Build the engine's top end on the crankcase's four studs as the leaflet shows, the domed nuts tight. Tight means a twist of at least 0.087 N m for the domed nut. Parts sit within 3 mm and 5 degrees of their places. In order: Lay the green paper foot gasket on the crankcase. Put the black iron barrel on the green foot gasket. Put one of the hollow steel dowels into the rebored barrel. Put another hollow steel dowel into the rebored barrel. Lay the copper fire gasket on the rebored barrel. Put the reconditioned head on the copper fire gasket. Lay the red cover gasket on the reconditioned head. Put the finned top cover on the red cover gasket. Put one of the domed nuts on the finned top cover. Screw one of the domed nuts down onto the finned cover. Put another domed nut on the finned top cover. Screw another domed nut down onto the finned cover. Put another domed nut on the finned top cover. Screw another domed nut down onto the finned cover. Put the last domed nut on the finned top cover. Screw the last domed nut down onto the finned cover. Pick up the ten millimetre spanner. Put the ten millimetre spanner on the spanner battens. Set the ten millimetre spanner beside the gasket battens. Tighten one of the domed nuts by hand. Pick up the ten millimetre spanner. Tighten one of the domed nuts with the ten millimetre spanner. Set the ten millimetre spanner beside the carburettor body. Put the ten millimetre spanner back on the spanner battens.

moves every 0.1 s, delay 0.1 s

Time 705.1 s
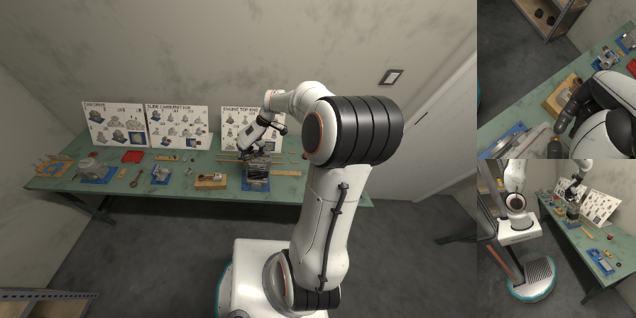C550 R517649380521598506406521474001t524550655i526583657m509562605r486557595l470555585e539538296 E503549

R501500499500501500500t500503500i500495500
Rt500503500i500495500
R501500499500501500500t500504500i500499500
R502501499500510500500t501502498i501497498r500500499l500500499
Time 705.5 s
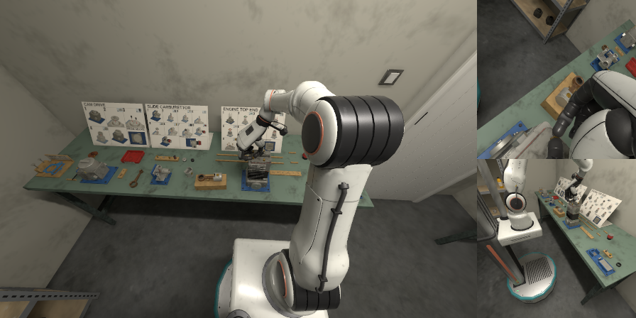C550 R517649380521598505406521475000t524553655i526578657m509562605r486557594l470555585e539538296 E503549

R502501499500522500500t501507496i501493496m500500496r500500496l501501497
R502501499500534500500t501510495i502488494l501501496
R503500500501543500500t501511495m500500495r500500496l501501496
R504500499503545504500m500500495r500500496l501501496
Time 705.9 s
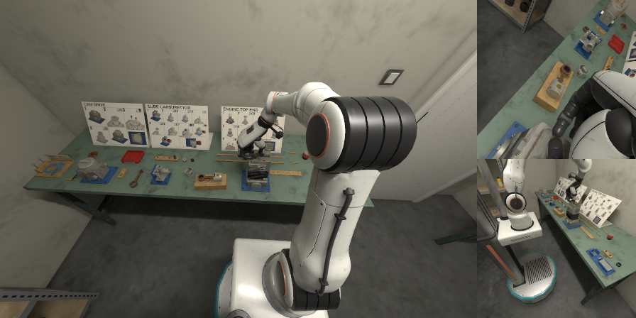C550 R517649380521598498402522504000t524553655i526578657m509562602r486557591l470556582e540537292 E503549

R505500498506544509500r500500496
R505500497509542512500m500500496r500501496l500501497
R504501497512538512500m500500496r500501496l500500497
R503502496513532509500
